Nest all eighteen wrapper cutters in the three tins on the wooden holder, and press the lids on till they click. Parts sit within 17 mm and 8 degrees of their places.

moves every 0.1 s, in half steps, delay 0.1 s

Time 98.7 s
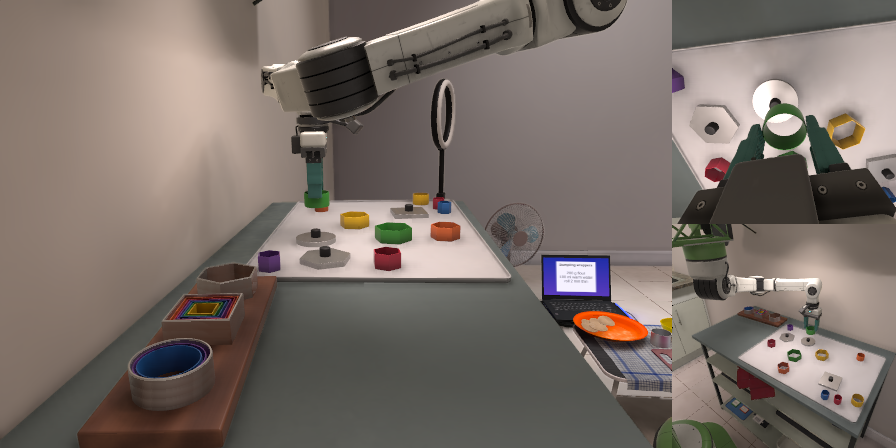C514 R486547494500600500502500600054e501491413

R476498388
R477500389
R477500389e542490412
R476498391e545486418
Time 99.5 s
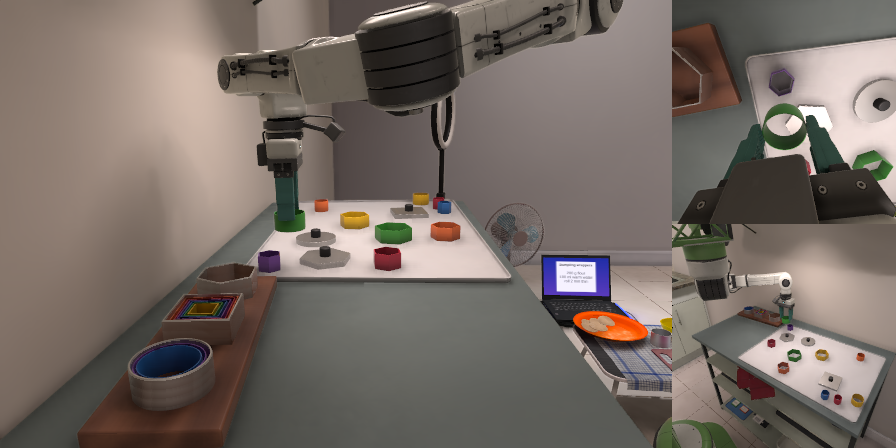C514 R476546447500600500502500600054e521488377

R477498389
R477498389
R474498389e544484459
R474500389
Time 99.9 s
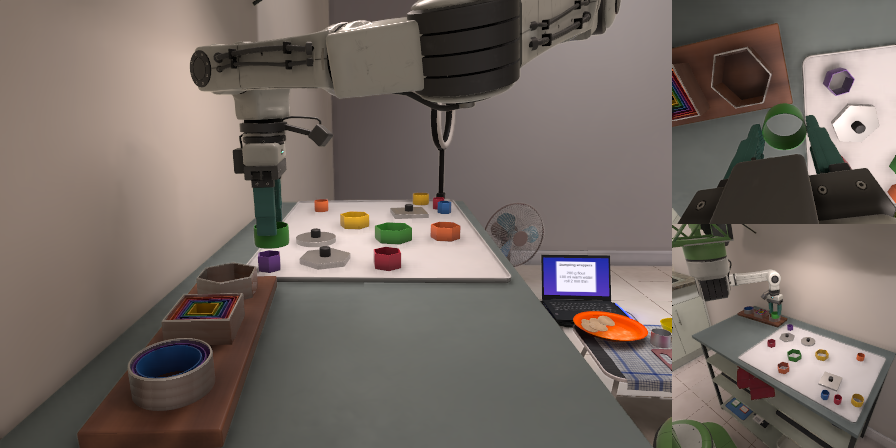C514 R471546423500600500502500600054e531486367

R477500389
R477498389
R477498389e528486478
R476500391e524484482
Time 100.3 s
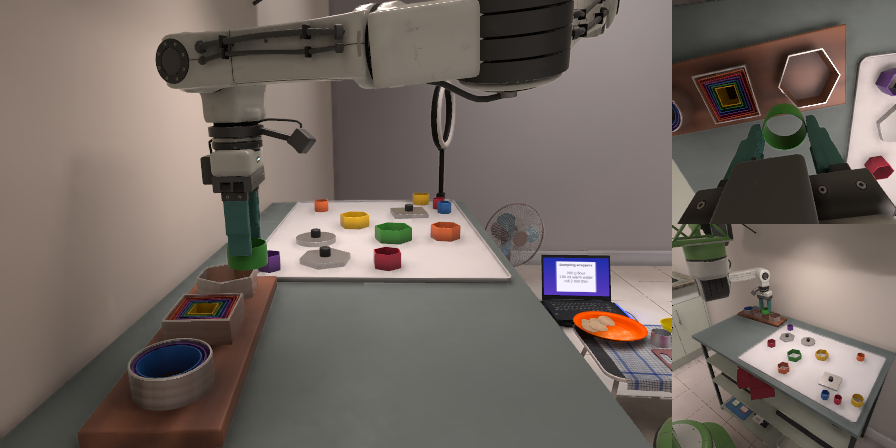C514 R466546399500600500502500600054e539484361

R477500389e518488487
R477498389e511488491
R477498389
R477500392
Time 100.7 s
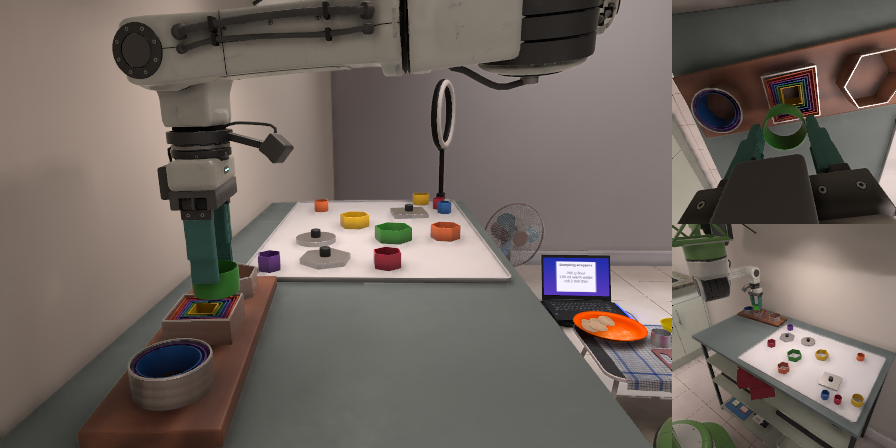C514 R461546375500600501502499600054e541482359

R478504402
R483508417
R488516441
R492520464
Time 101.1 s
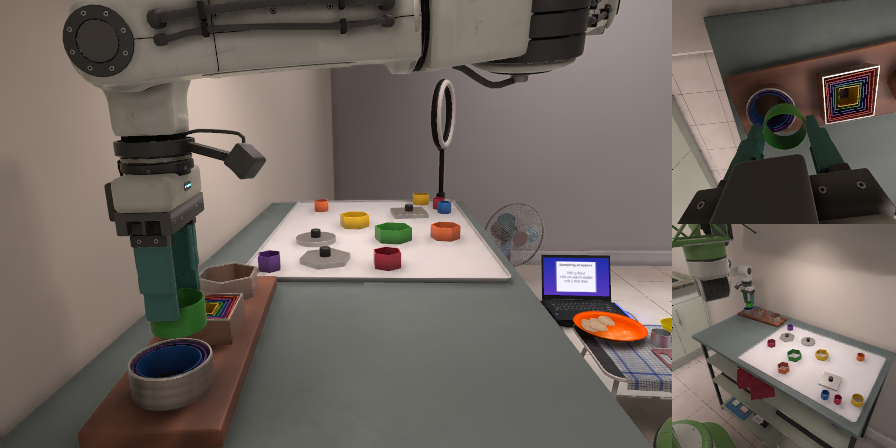C514 R457548358500600501502499600054e539482360

R494514484
hold
hold
hold
R500508500
